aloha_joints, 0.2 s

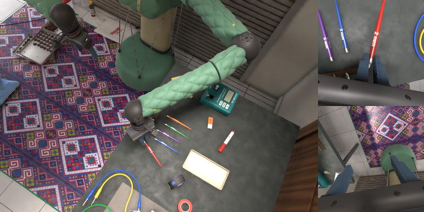R joints 96 17 -81 98 -73 90 -100, 676 148 248, -15 19 -97, 3 -98 -19, 80. L joints 112 62 -123 96 79 -80 105, 806 564 76, 11 33 -94, 95 -32 0, 10. Torso joints 506. Camera 1082 733 1102, -40 -19 -90, -57 81 8
[1.959, 1.082, -2.145, 1.667, 1.383, -1.404, 1.832, 0.09, 1.677, 0.303, -1.410, 1.707, -1.271, 1.579, -1.744, 0.73, 0.506]

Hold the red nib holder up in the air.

[1.988, 1.127, -2.126, 1.725, 1.385, -1.384, 1.690, 0.00, 1.637, 0.246, -1.388, 1.609, -1.230, 1.521, -1.814, 0.65, 0.503]
